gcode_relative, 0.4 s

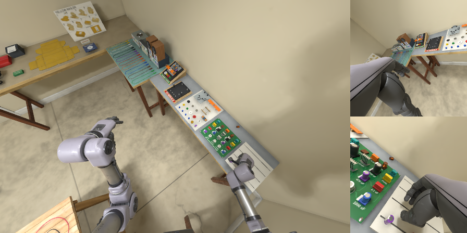R 258 -447 78, 2 -4 -100, 53 -84 4, 22, tips 15 28 124, 22 65 125, 5 65 125, -11 40 66, -27 38 59. L 428 265 373, 6 6 -100, -99 15 -5, 96, tips 15 12 123, 26 -105 124, 5 -106 125, -16 -106 122, -40 -102 103. Base. Head -6 64. Camera 221 -6 930, 43 -4 -90, -10 -100 0

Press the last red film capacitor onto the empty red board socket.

T1 G91 G1 X-67.4 Y-15.8 Z-2.8 A1.4 B0.5 C-1.3 S22.1
